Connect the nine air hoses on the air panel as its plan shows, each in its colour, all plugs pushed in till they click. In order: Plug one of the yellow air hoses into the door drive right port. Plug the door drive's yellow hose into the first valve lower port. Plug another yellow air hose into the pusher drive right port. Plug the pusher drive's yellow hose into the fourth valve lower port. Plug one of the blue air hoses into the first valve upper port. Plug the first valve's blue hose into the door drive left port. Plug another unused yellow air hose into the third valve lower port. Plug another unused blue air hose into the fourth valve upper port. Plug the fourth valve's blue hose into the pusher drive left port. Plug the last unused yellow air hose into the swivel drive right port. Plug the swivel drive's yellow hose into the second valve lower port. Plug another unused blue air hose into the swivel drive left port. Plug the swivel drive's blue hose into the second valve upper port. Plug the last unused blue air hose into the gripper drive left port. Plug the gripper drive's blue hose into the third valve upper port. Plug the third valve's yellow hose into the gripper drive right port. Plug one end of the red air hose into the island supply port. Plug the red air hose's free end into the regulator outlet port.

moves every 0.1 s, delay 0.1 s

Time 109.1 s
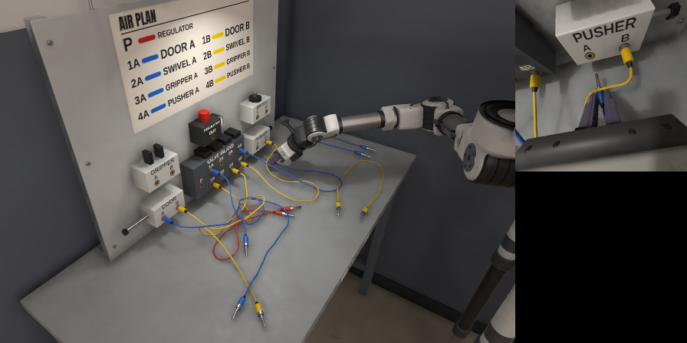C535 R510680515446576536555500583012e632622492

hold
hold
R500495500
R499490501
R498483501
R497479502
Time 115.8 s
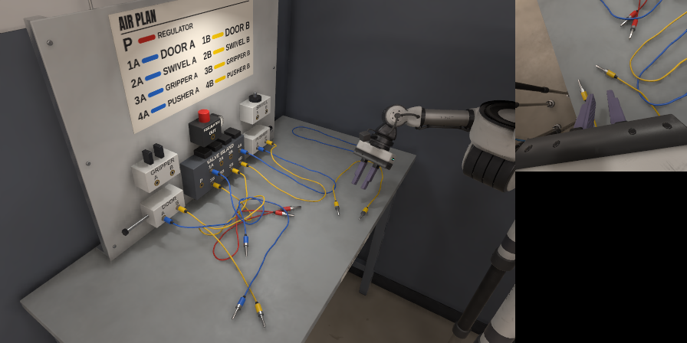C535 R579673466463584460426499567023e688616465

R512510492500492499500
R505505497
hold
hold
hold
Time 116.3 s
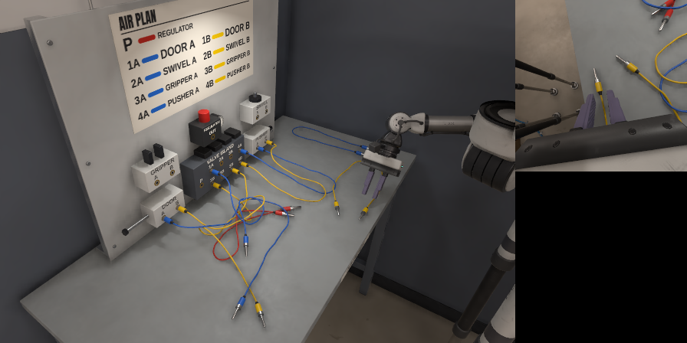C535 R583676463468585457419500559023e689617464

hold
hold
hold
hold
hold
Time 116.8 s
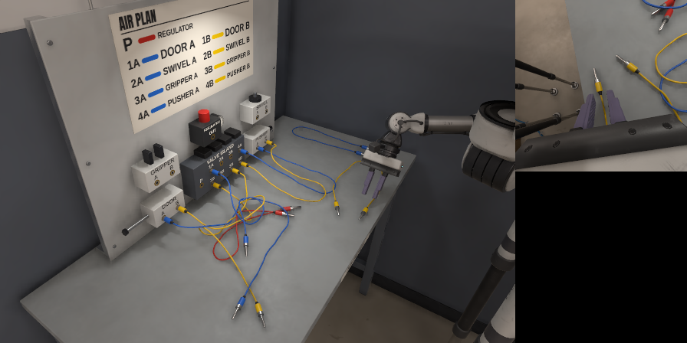C535 R583676463468585457419500559023e689617464

hold
hold
hold
hold
hold
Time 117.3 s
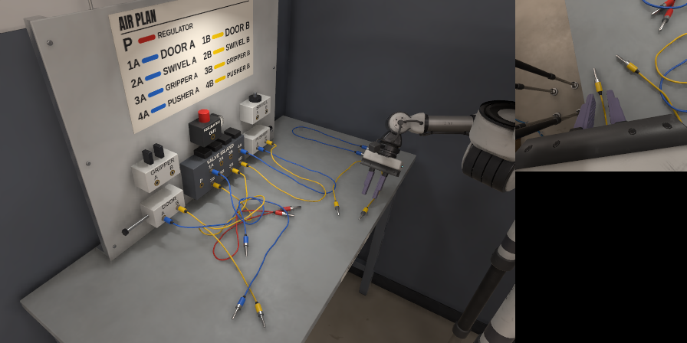C535 R583676463468585457419500559023e689617464

hold
hold
hold
hold
hold
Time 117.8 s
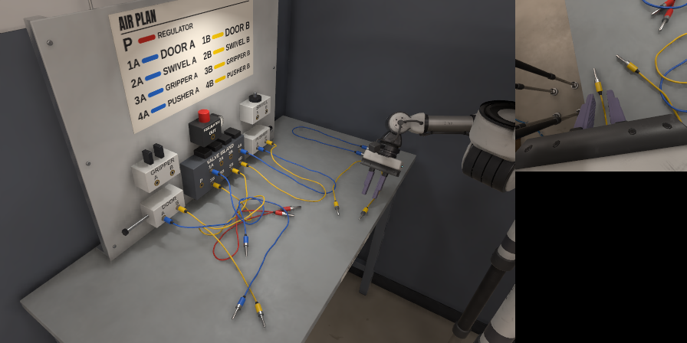C535 R583676463468585457419500559023e689617464

R499506495500498500500
R497512491500497500500
R494519486500496500500
R493521486500496500500e493515504
R494518488
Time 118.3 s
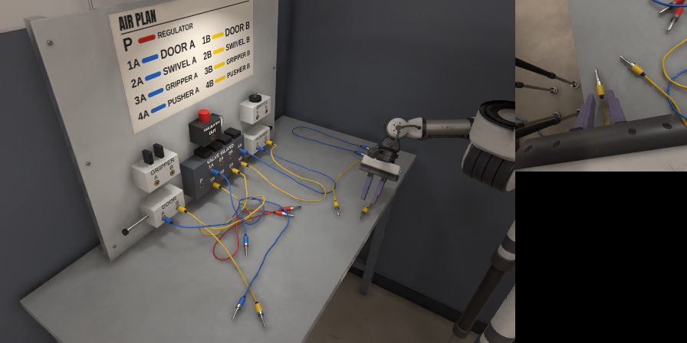C535 R581683458471585455416500555023e687621466

R496512493
R498506497
hold
R500500500
R500500500500500500478
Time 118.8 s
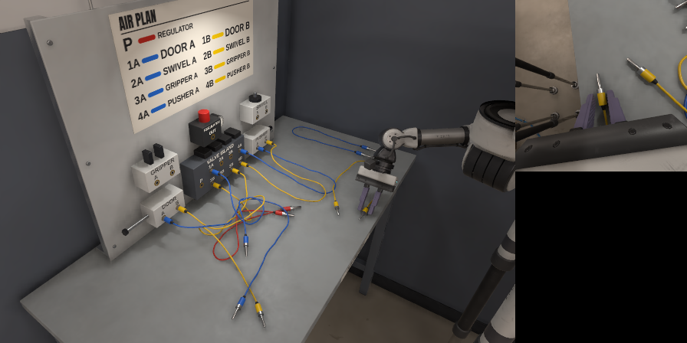C535 R580686456471585455416500554023e686623466

hold
hold
hold
hold
hold
hold
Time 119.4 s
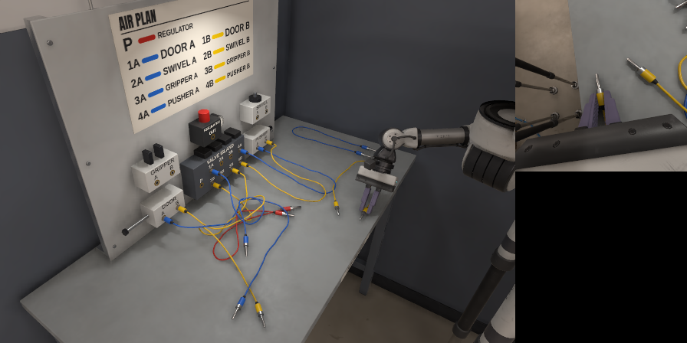C535 R580686456471585455416500554013e686623466

hold
hold
hold
hold
R500495500500501500500
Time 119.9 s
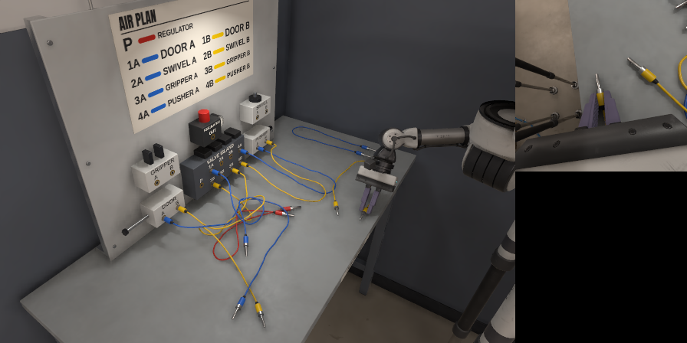C535 R580686456471585455416500554013e686623466

R499490501500502500500
R496481505500505500500
R492474509500509500500
R485468516499515500500
R479466522499520501500
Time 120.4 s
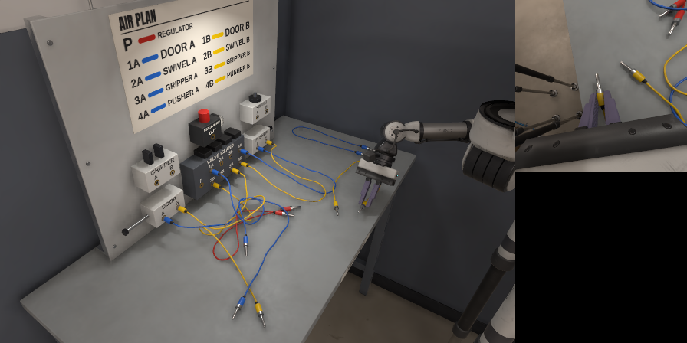C535 R578678459467585458422500562013e686618467

R472468529500524501500
R468473534500525501500
R465477537499525501500
R465479539499525501500
R465479540500526501500
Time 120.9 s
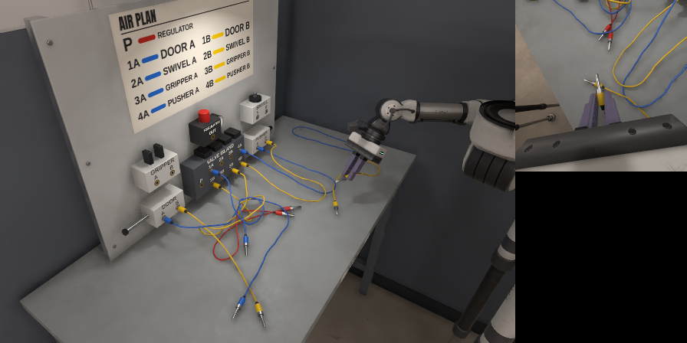C535 R562663475452584475455501589013e679611474

R465479540501526501500e477483518
R465479540501526501500
R465480541500525500500
R465480541500525500500
R465480541501526501500
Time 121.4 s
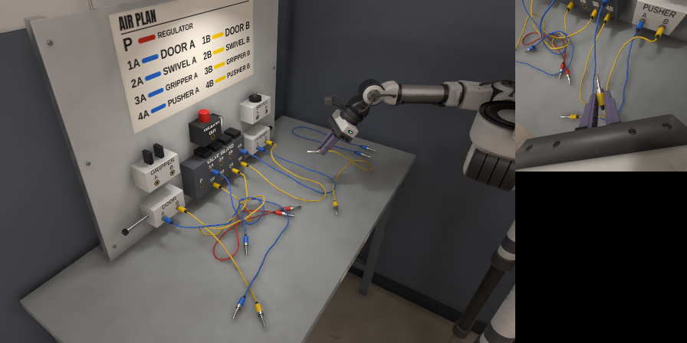C535 R544652496445584498498501600013e664601484

R466480540501526501500
R467480540501525500500
R468482540501524500500
R469484538501522500500
R472489532501518500500
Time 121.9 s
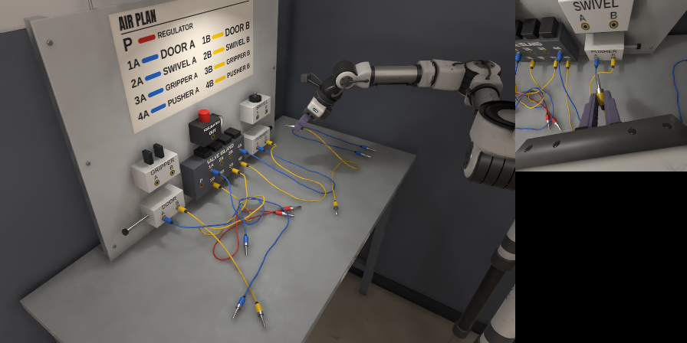C535 R526642516449583523541500591013e644590490

R476494526501513500500
R484499518501508500500
R490502511
R496502505500501500500
hold
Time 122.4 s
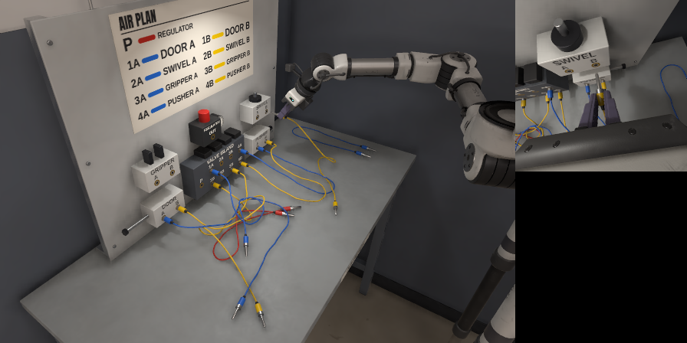C535 R516640526453583531556500583013e634589492

hold
hold
R496500503
R492500506
R490500507500500499500
R490500507
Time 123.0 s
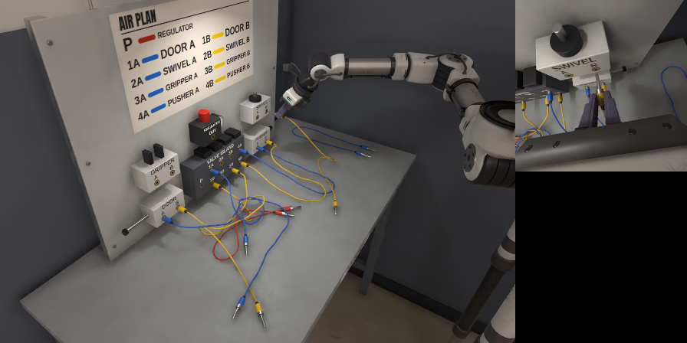C535 R514640527453583531556500583013e631589493

R489500507
R488500508
R487500508
R487500509
R488500508
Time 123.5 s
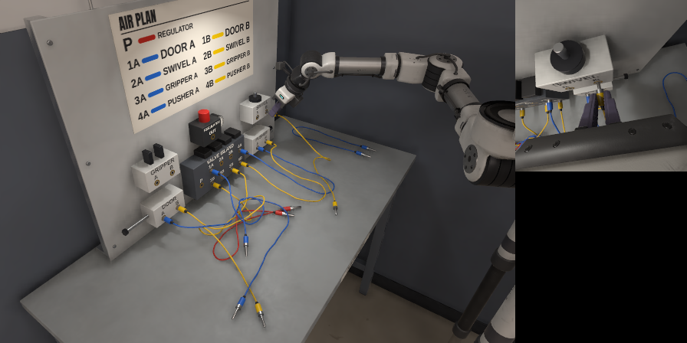C535 R509640531455584531556500583013e624590493

R489500507
R493500505
hold
R495501504501500502500
hold
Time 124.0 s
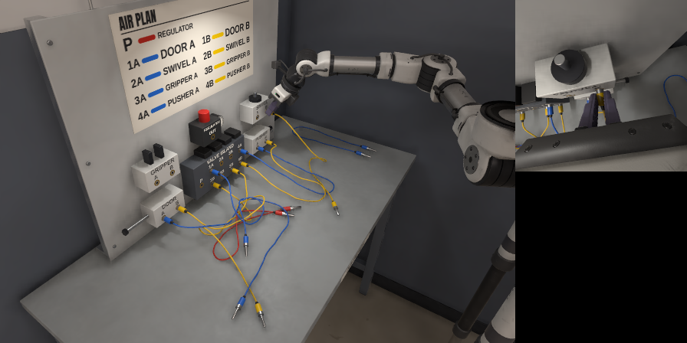C535 R507640532455584530556500583013e622590493

hold
R498500501501500501500
R502500499500500500500
hold
R502500499
hold
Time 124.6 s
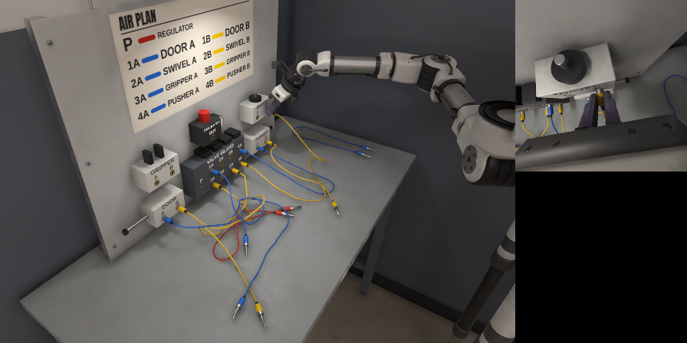C535 R507640532455584531556500583013e623590493

hold
R500500500500500500500
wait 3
R501500500500500500514
R501500500500500500510
hold
hold
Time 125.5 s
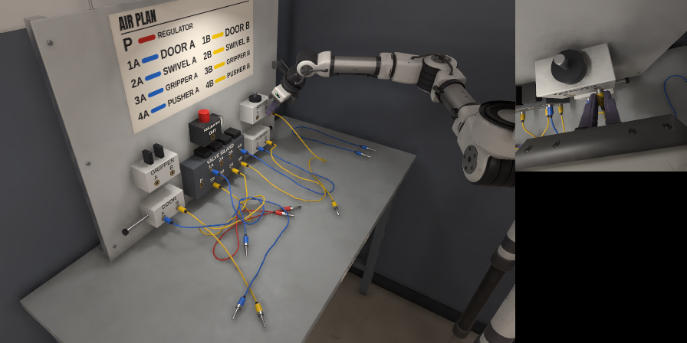C535 R507640532455584531556500583013e623590493

hold
hold
R501498499
R504495497
R508490493500497500500
R512486487500493500500
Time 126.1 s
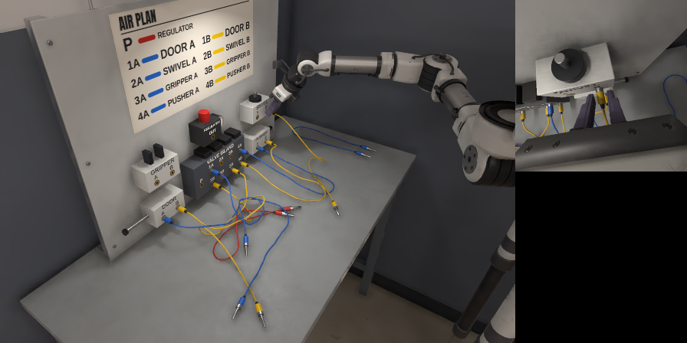C535 R509638531455584530556500583023e625589493

R516484480500487501500
R520486472501479502500
R524492466501473502500
R526500462500468502500
R526508460500466502500
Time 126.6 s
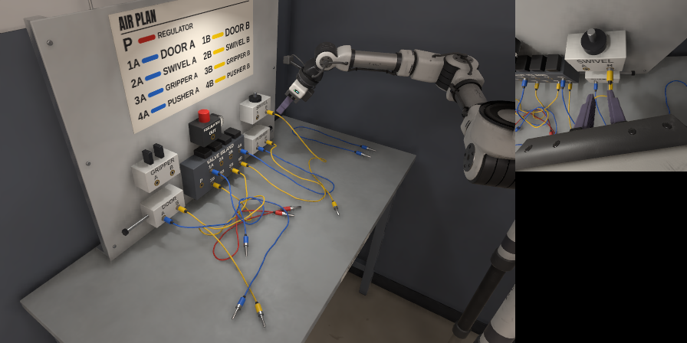C535 R519632518445582515525499597023e642592491

R526514460500465502500
R526518460499465501500
R526520461499465501500
R526522461499465502500
R527523462499465502500
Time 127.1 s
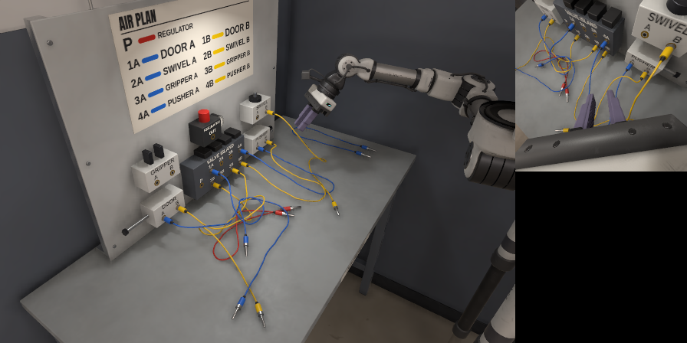C535 R532640498445581480465499594023e653609489

R527524463498465501500
R527525463498465501500
R527528465498465501500
R526530468498465501500
R524533472498465500500
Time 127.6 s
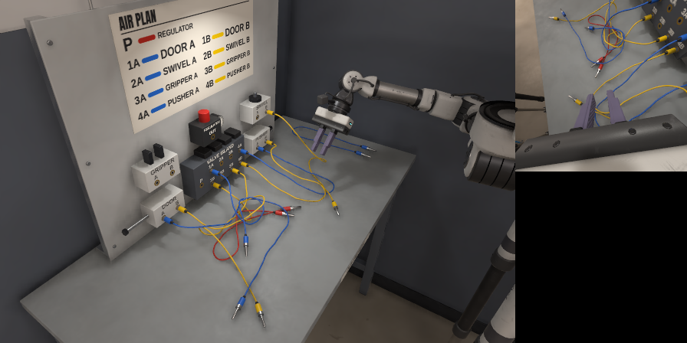C535 R546653480464579450418499557023e654622487

R520537476498465500500
R517538481498467500500
R513536488499471500500
R510530492499476500500
R506521495499483499500
